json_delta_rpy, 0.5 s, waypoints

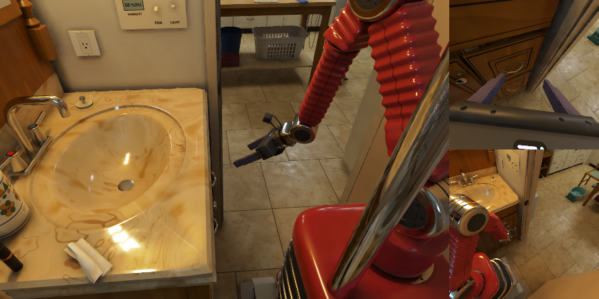R 458 291 772, 41 57 -71, 82 -57 1, 100. Camera -305 417 1440, 77 -5 -64, -7 -100 -1

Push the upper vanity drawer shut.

{"done": true}
